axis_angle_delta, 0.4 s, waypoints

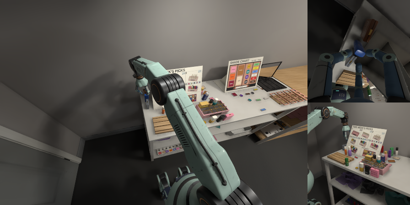R 641 114 114, -1 -14 -99, -3 -99 14, 40, tips 0 -28 146, 24 14 146, -24 14 147. Base. Camera 48 191 693, 62 -16 -77, -25 -97 0

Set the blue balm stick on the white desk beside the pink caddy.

position: -0.1 0.2 -3.5; gripper: 4.0; thumb: 0.0 0.0 0.0; index: 0.1 0.0 0.0; middle: -0.1 0.0 0.0
